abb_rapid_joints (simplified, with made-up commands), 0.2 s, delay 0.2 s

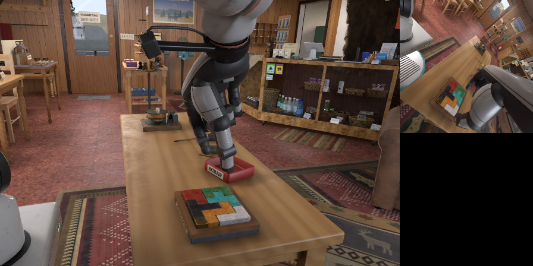R joints 33 8 90 -5 113 -166, 497 -160 166, 21 -8 -97, 0 100 -8, 51, tips 21 16 176, 22 116 178, 8 62 105, -14 57 94, -31 55 85. Torso joints 330. Base. Camera 307 -614 361, 32 90 -31, 95 -32 3
MoveAbsJ [33.4,7.6,90.2,-4.7,113.2,-166.5], v10, fine, tool0;
g_MoveTo 51.4;
Set_thumb [21.3,16.4,176.3];
Set_index [21.5,116.0,177.9];
Set_middle [8.3,62.2,105.2];
Set_ring [-14.1,57.2,93.9];
Set_little [-30.6,55.4,84.6];
Set_torso [329.5];
Set_base [0.0,0.0,0.0];

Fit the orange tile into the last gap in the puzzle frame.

Stop;
